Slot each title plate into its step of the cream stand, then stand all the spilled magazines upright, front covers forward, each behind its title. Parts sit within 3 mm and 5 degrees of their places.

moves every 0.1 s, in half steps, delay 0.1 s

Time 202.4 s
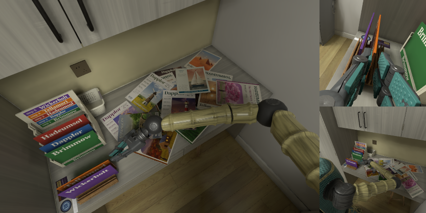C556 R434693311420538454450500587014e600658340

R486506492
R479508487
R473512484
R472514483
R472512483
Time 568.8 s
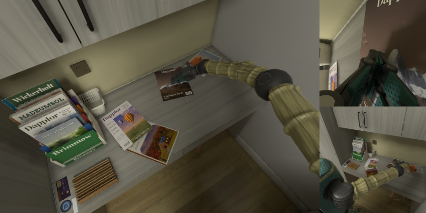C556 R506721448415553505553585497000e591626350

R499510499
R500510500
R500510500
R500510500
R499510499
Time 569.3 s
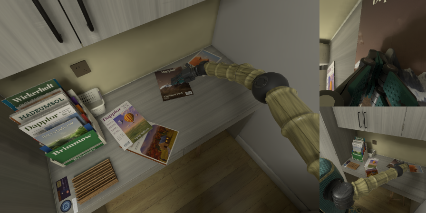C556 R506724448415553505553585497000e590630349

R499498499
hold
hold
hold
hold
hold
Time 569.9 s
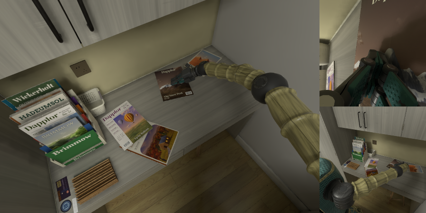C556 R506724448415553505553585497000e589630349

R500500500
R500506500
R499514499
R499518499
R499516499
R506514486
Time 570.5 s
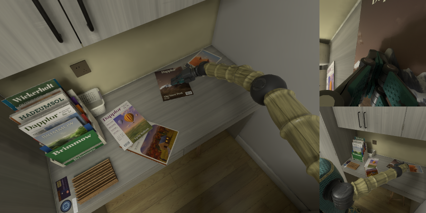C556 R506725448415552505552585497000e588632349

R514514469
R523514452
R525514443
R527514442
R527516442
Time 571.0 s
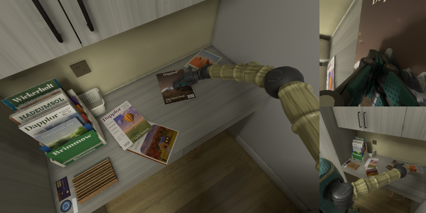C556 R510725441415552506552585497000e601623350

R527516442
R527516442
R527514442
R527514442
R527516442
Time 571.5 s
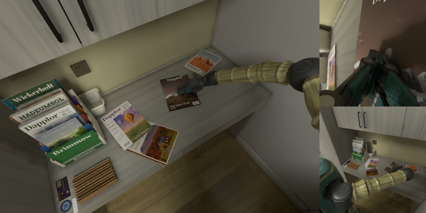C556 R516725426415552506552585497000e617615349

R528514443499500499500
R528514443
R527514442
R527514442
R527514442
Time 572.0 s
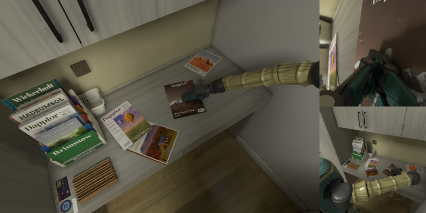C556 R523725413415552507551586496000e631611346

R528514443
R527514442
R527514442
R528514443
R527514442
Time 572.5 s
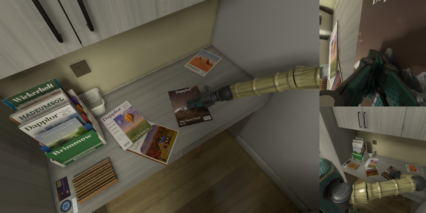C556 R530725398415552507551586496000e644609342

R527514442499500496500
R528514441
R530514442
R528514443
R527512445
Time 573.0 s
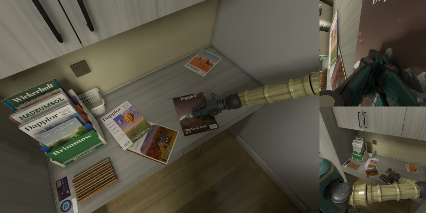C556 R537724384415552507552585496000e656608336

R527512442
R527512442
R523512449
R518512459
R513512473
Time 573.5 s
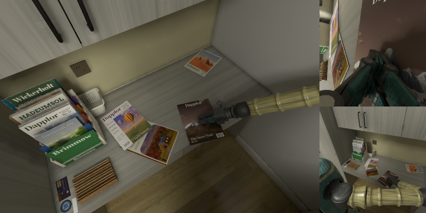C556 R543724371415552507552585496000e667608329

hold
hold
R504490493499500499500
R511468492500500500540
R535458479501502507540
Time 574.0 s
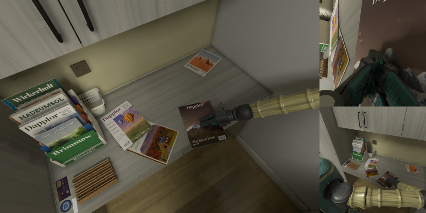C556 R545724367415552507552585495000e670608327

R562468460503504514540
R585484449503508520532
R598496445503508523500
R602498443503508525500
R599498443503508525500
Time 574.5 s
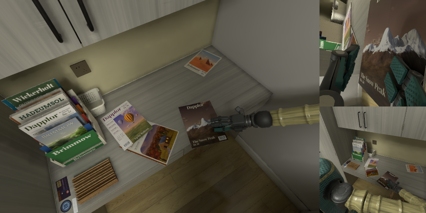C556 R563717357409540513540592495056e690609309

R595506445504508527500
R583518451504506530500
R557540466506504534500
R525556486507502535500
R487552501504500527500e436554572
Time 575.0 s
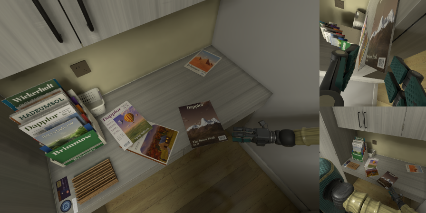C556 R587722344403511521511599498056e695616302

R459534507503500517500
R446514508
R443502508
R449498508
R462500507500500500460
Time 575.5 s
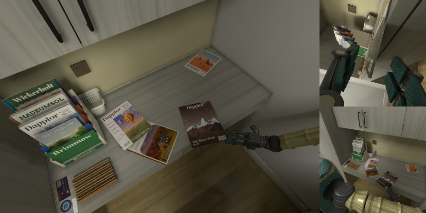C556 R577729346402500521500600500056e686623311

R480500503500500500460
R496500501500500500460
R500498500500500500465
hold
R499500499
